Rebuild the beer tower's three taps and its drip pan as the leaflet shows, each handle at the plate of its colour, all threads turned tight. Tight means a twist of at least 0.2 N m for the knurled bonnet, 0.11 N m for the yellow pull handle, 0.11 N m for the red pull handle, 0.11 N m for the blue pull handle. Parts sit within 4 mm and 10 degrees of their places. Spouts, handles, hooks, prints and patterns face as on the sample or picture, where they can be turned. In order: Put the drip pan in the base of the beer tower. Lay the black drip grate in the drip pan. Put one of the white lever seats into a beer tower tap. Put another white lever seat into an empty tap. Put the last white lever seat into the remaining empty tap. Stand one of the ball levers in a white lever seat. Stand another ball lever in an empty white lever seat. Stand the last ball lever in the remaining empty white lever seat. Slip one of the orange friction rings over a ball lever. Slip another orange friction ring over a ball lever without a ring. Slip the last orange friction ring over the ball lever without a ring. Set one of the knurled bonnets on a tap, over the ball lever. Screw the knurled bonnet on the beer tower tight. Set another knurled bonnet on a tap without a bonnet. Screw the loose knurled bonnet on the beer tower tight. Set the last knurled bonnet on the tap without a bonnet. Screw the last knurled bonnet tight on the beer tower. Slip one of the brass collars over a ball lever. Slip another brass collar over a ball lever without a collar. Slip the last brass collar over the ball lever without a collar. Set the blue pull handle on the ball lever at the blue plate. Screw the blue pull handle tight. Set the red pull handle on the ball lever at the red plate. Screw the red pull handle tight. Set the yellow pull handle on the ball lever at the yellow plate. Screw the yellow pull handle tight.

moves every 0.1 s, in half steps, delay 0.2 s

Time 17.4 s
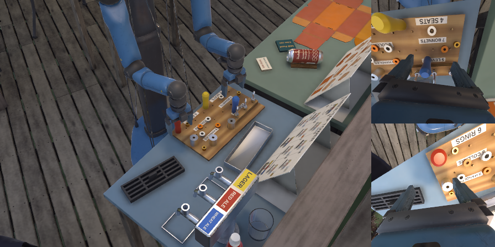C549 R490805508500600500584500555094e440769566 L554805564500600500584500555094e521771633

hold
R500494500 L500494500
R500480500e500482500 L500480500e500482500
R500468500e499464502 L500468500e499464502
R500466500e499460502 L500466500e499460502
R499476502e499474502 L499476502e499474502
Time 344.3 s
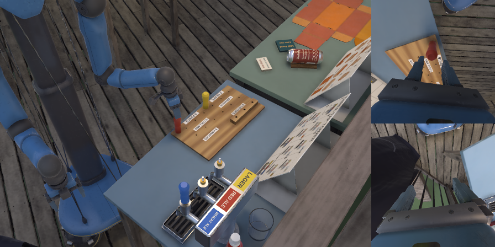C549 R389797416500600500584500554094e340761474 L487799525513599504468500595045e410764553

L504524491492500527500
L502530496494500519500
L497538501497500507500
L497550501
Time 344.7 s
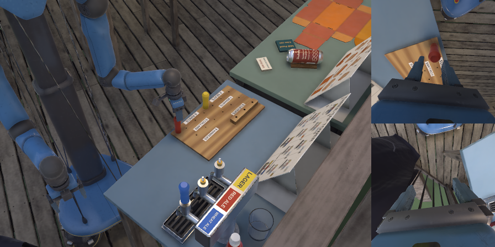C549 R390798415500600500584500554094e340761474 L488802523506600502468500595045e415764551

L498558499
L500548500
L500534500
L500516500
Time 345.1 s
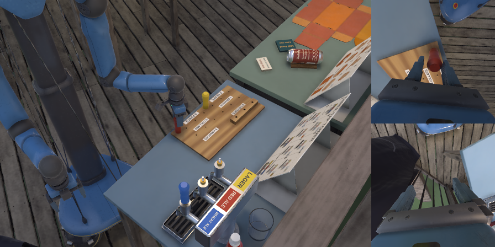C549 R390797416500600500584500554094e340761474 L488813523499600500468500595045e414764551

hold
hold
L500500500500500500460
L500500500500500500460
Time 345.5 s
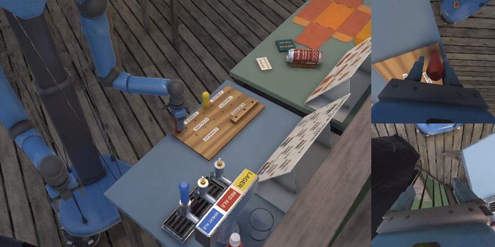C549 R390798415500600500584500554094e340761474 L488818523499600500468500595045e414764551

L500500500500500500460
hold
hold
L500500500500500500490
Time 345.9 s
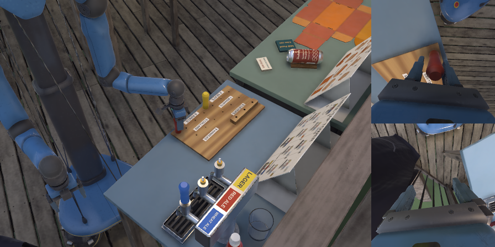C549 R390798415500600500584500554094e340761474 L488818523500600500468500595045e414764551

L500488500500500500490
L500470500500500500490
L507454494500496500500
L518446484500490500500
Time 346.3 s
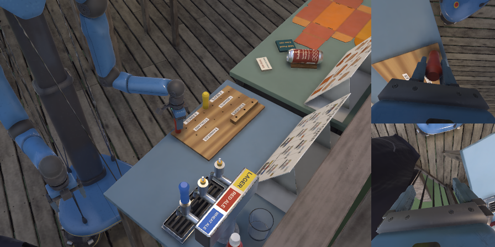C549 R390798415500600500584500554094e340761474 L488817523499600500468500595034e414764551

L536448468500486500500
L556456448500482500500
L570464437500478500500
L575470431500476500500
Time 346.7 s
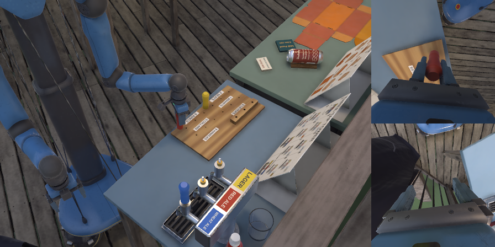C549 R390798415500600500584500554094e340761474 L492806520500600500462500593034e420764549

L576472429500474500500
L574470428500472500500
L568466427500468500500
L564460430499466497500
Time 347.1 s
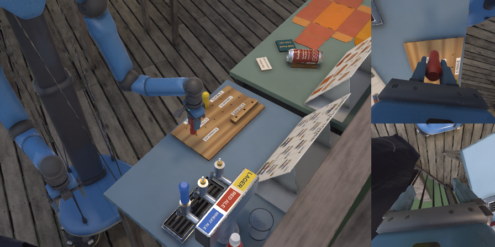C549 R390798415500600500584500554094e340761474 L508799505499600501446499584034e439761539

L559456432499464497500
L554452434501464498500
L548448436500464500500
L542446440500464500500
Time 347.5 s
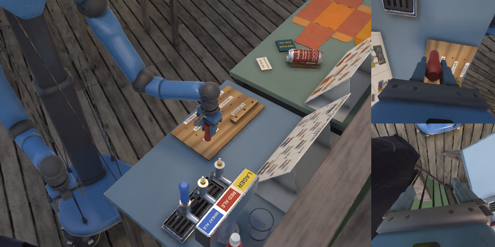C549 R390798415500600500584500554094e340761474 L523791489499600501426499567034e456752528

L536444444501464498500
L532442444499462497500
L525440443498462499500
L520436441500464500500
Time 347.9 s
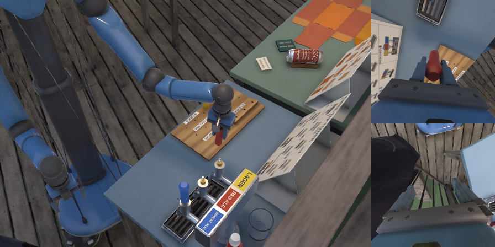C549 R390798415500600500584500554094e340761474 L532779476499600501410499545034e468740517

L515436437500464500500
L508434433498464499500
L501434430499464497500
L490434425501464498500
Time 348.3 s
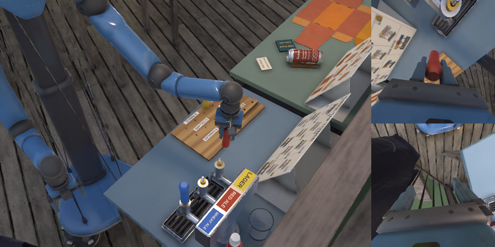C549 R390798415500600500584500554094e340761474 L537766462499600501402499517034e475727507

L479436420500466500500
L467440417498468499500
L454450418498470499500
L444458420500474500500
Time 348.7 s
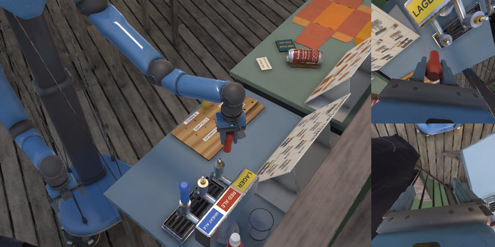C549 R390798415500600500584500554094e340761474 L536753448500600501400500493034e478713496

L439466422500476500500
L435472425500478500500
L441482436500482500500
L455490454498488499500
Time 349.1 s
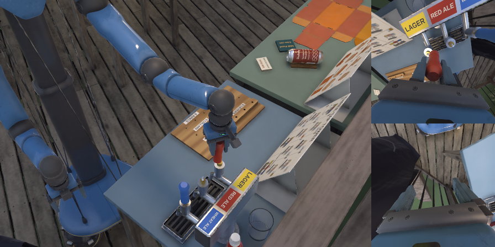C549 R390798415500600500584500554094e340761474 L526743430500600501404500472034e473703486

L473496472498492499500
L490498489
hold
L501500503499500502500
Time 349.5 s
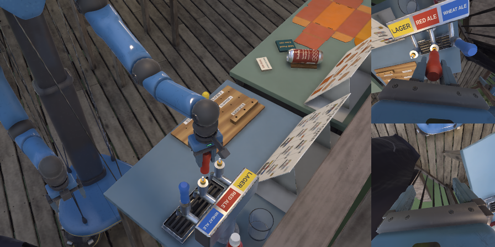C549 R390798415500600500584500554094e340761474 L514740417500600500408500460034e468698480

hold
hold
hold
hold
